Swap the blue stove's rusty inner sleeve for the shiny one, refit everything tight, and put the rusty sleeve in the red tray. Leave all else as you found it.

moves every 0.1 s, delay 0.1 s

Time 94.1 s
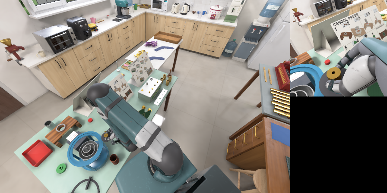C549 R426694332419558489486500599012t515527624i516564625m507545562e452582324

R462502485501490497500
R462504483500490497500
R463505482501490496500
R465505483501491497500
R468505484501492497500
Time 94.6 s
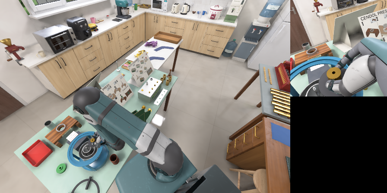C549 R406696323427563475468500595012t515527624i516564625m507545562e447578313

R474504487501494497500
R481503490500495498500
R490501494
R497500498500499500500
hold
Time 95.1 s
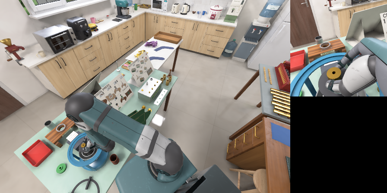C549 R396698317431566470460500592012t515527624i516564625m507545562e445578308

hold
R500506501500500499500
R500512502501500499500
R500514502
R500514501
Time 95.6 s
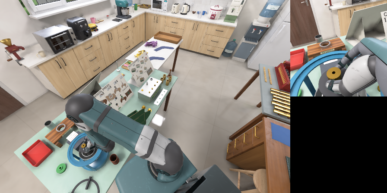C549 R396702318432567470459500591012t515527624i516564625m507545562e444582309

R500512500
R501510500
R500507500
R500505500
R500502500
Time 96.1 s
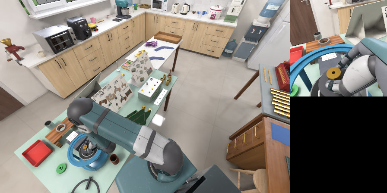C549 R396707318432567470459500591013t516527624i516564625m507545562e442587310

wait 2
Rt501508498i501493498
Rt499500500i500500501
R500500500t500498500i500502500
R500499500501499499500t500496500i500504500
R500498500503496494500t500490500i500511500m500499503
R500496499506493490500t500479500i500524500m500498507
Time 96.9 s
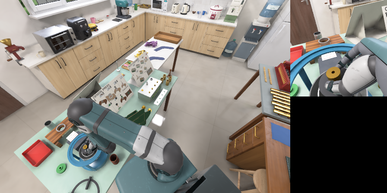C549 R396707318433568470458499591018t516524624i516567625m507545562e442585309

R501494499508491488500t500471500i500531500m500498507
R501494499508491488500t500472498i500528498m500499507
R500495499507491488500m500501505
R500496498507490487500i500507498m500501504
R500496498507490488500
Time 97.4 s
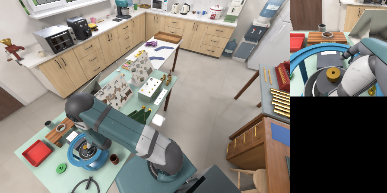C549 R397706317455585472444498583069t516489623i515604624m507543572e446575307

R500496498506489488500
R500496499506489488500
R500496499506489489500
R500496498505488489500
R500497498505488489500
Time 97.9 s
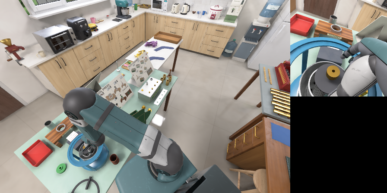C549 R398704317480595476428503569072t516488623i515605624m507544574e450568305

R500497499505488489500
R500497499504488489500
R500498498504487489500
R500498498504487490500
R500498499504487490500
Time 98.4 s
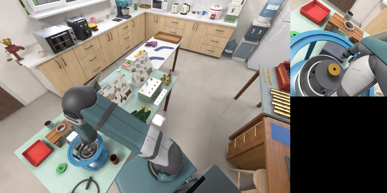C549 R399703316505598482415514551072t516488623i515605624m507544574e451565303

R500499499503487490500
R500499498503487490500
R500499498502487491500
R500499498501492494500
hold
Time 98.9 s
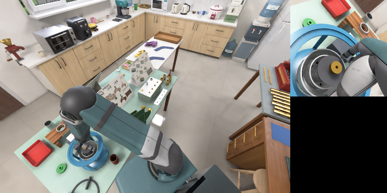C549 R400702316525596491409526531072t516488623i515605624m507544574e451565302

hold
hold
R509500510500502500500
R518500519500505500500
R526500514500505500500
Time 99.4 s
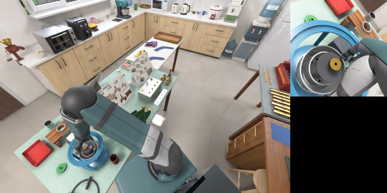C549 R403702319526596491410527534072t516488623i515605624m507544574e453564305

R531501504500504500500
R528503492500501500500
R521505485500498500500
R511506489
R503505496
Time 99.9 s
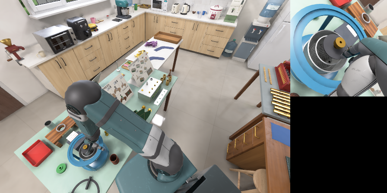C549 R415704316525596490410527535072t516488623i515606624m507544574e454562305

R500504499
R499503499
R498504499
R497504499500499499500
R497504499
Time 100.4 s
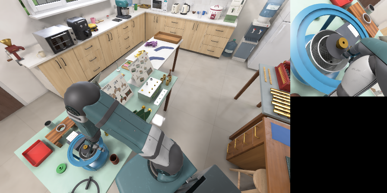C549 R415706316525596490410527535071t516488623i515605624m507544574e453563305

R499500500
R501496500
R500492502
R493491510500502500500
R484494516500503500500
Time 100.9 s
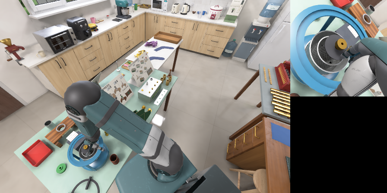C549 R414703317525596490410527535072t516488623i515605624m507544574e455561305

R475497513500501500500
R471499503500498500500
R474500490500495500500
R481500483500495500500
R490501487500497500500
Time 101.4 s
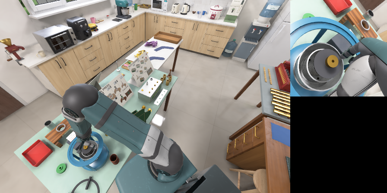C549 R401702317526596491409527532072t516488623i515605624m507544574e452565303

hold
hold
hold
hold
R501501494500498500500
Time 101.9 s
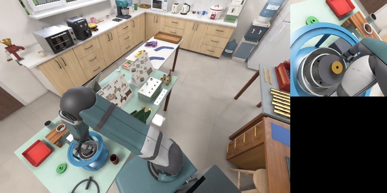C549 R400703315526596491409527531072t516488623i515605624m507544574e451565302

R502503488500497500500
R502505486500497500500
R502507486500497500500
R502507491
R500505499
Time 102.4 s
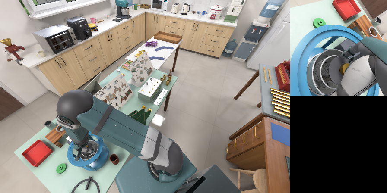C549 R401705310526596493407527526072t516488623i515605624m507544574e449566300

R498503511500503500500
R499502521500505500500
R505502525500506500500
R514501522500506500500
R523501515500505499500
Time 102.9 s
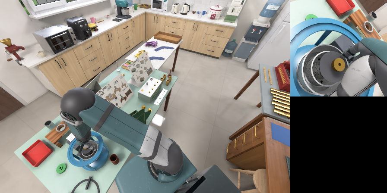C549 R403706318525596491409526533072t516488623i515606623m507544574e450567305

R528501506500504499500
R529501496500501499500
R526501486500499499500i502495502
R517501477500496499500i504494503
R507501471500494499500i506495502
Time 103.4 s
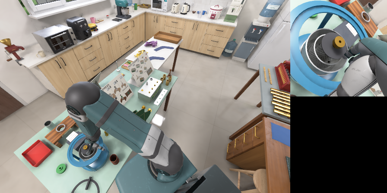C549 R415706315524596490410526535071t516488623i510603624m507544574e453563305

R493501470500492499500i506499501
R482501474500492499500i506504499
R475501484500494499500i504507498
R470501493t499500500
R470501505i501511497
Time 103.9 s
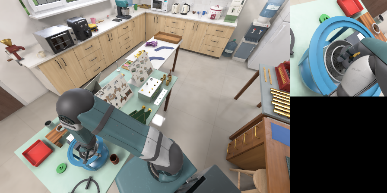C549 R407706306526596493407527525067t516488623i521595626m507544574e449565299

R474501515500502500500i497509498
R484501524500504500500i495501500
R494500528500506500500i495497501
R506501526500506500500i496494501
R515502522500506500500i497493501
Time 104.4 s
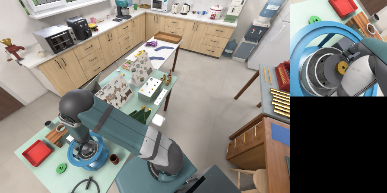C549 R401706316525596491409527531071t515488623i517605624m507544574e449567303

R524501515500505500500i498492502
R530501506500504499500i499490502
R530501495i501488503
R526501484500499499500i503488503
R516501476500495499500i504490503
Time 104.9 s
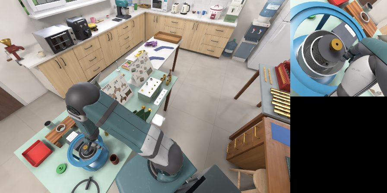C549 R414707317524596490411526536066t515488623i513594626m507544574e453564306

R506500474500494499500i503497501
R495500475500493499500i501509499
R486500479500494500500i500514497
R477500486500495500500i499512497
R471500494500497500500i499513496
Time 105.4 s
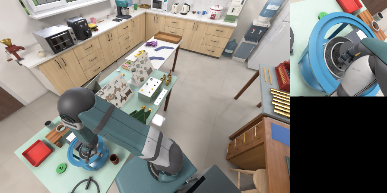C549 R411707306526596493407527526066t515488623i517594627m507544574e450564299

R470500507500500500500i498516495
R474500518500503500500i497515495
R485500526500505500500i496508496
R495501528500506500500i497503498
R506500526500506501500i498500499
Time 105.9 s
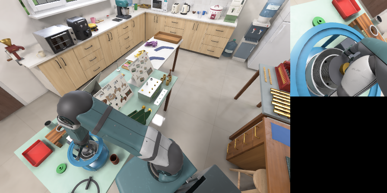C549 R400707314526596492409528529075t515488623i515612620m507544574e449568302

R515500522500506501500i498498500
R523500515500505500500i499495502
R528500506500503500500i500493503
R527500495i501490504
R524501486500499499500i502488504
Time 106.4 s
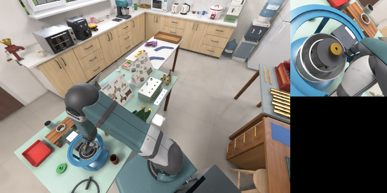C549 R411707319524596490411526536073t515488623i511609621m507544574e452565306

R516501477500496499500i505487505
R506501471500493499500i505490503
R494501472500493499500i505495502
R484501477500493500500i502500501
R477500486500495500500i500508498
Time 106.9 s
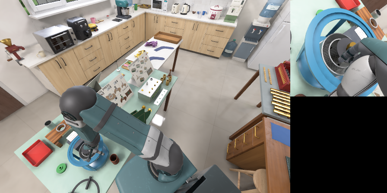C549 R413707308526596493408527527065t515488623i516593627m507544574e451564300

R473500494500497500500i499513497
R471500505500500500500i498517495
R473500517500502500500i497519494
R484500526500505500500i497511495
R496501529500506500500i496506496
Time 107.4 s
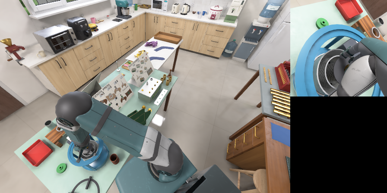C549 R401707311526596492408527527073t515488623i517608623m507544574e449567300

R507501527500507500500
R516501523500506500500i496501499
R524501515500505500500
R528501506500504500500i499499500
R528500495500501499500i501498501
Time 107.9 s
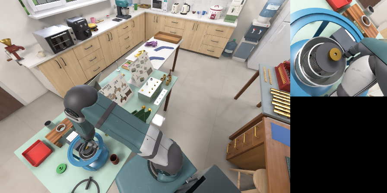C549 R408707319524597490411526536074t515488623i512610622m507544574e452566306

R525501486500498499500i502498501
R516501478500496499500i503499501
R507501474500495499500i503499501
R496502474499494499500
R485502477500493499500i503499501
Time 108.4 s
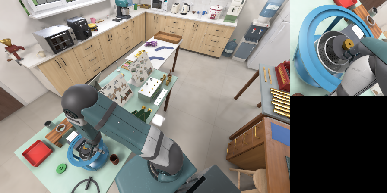C549 R415707310525597492408526530072t515488623i514607623m507544574e452563302

R476502485500494499500i503499501
R472502493i503498501
R473502503i503498501
R476502511500501499500
R483502519500503499500
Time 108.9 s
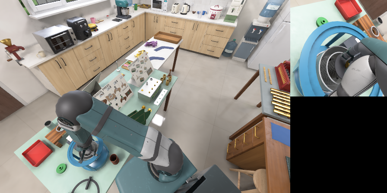C549 R402707309525597493407526526070t515488623i515601625m507544574e448567300

R491502522499505499500i503505499
R497499515i502506498
R499496506i501507497
R499492501500500499500
R499490500i498501500
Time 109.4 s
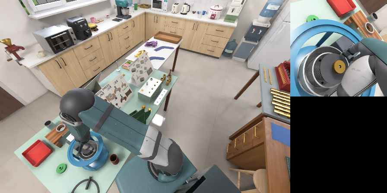C549 R400705315526596491409527531072t515488623i518607623m507544574e450566303

hold
R501498501i498498501
hold
hold
hold
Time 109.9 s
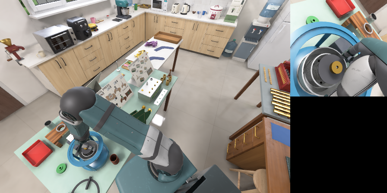C549 R400703315526596491409527531072t515488623i515606624m507544574e451565302

R498502500503494504500t500514502i500493502
R496504500507489507500t500517502i500489502
R495505500509487508500t500516501i500488501
R495506500509487508500t500511500i500489500
R496506500509488508500t500511500i500490500
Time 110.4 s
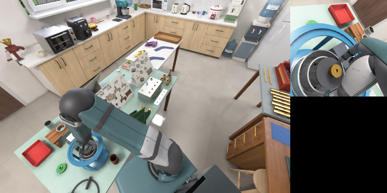C549 R398705316515599507402514516046t515506625i515591626m507544574e449567302

R496506501510488508500t500507500i500489500
R496506501510488508500t500506500i500489500
R497506500510489507500i500491500
R498503500506493505500i500495500
R499501500t500502500
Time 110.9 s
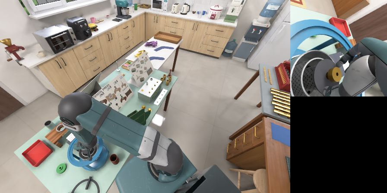C549 R395708317500597524400500498031t515515625i515577626m507544574e447571302

R500500500500500500500t501503500
Rt500504499i500495499
Rt500505500i500494500
Rt500504500i500495500
Rt500504500i500496500
Rt500504500i500494500
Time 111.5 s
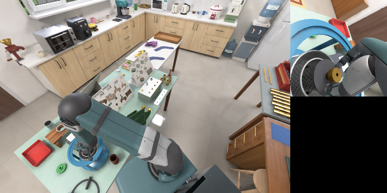C549 R395708317500597525400500498022t515521624i515571626m507544574e447571302

Rt500504500
Rt500504500i500495500
Rt500504500
Rt500504500i500499500
Rt499500500i500498500
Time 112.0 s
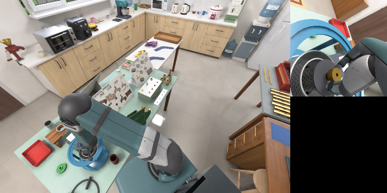C549 R395708317500597524400500498014t515526625i515566626m507544574e447571302

Rt500508498i501489497m500500499
Rt502517495i503480493m500500497
Rt502523493i504475491
Rm500500497
Rm500500497
Rm500500497
R501500500m500500497
